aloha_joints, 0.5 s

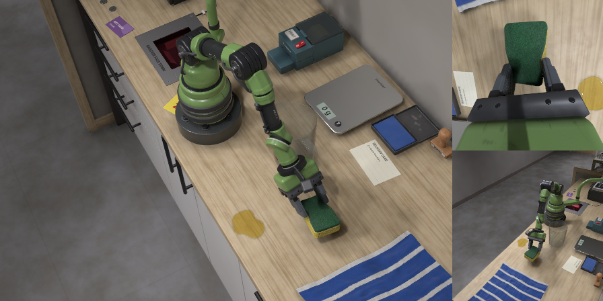R joints 37 57 102 162 15 15, 345 -246 70, 48 -29 -83, -63 -77 -9, 50. Camera 606 -1211 1542, -27 57 -78, 95 31 -10
[0.642, 0.993, 1.778, 2.835, 0.262, 0.260, 0.54]

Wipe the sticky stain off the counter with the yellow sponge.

[0.938, 0.882, 2.223, 2.832, 0.614, 0.038, 0.52]
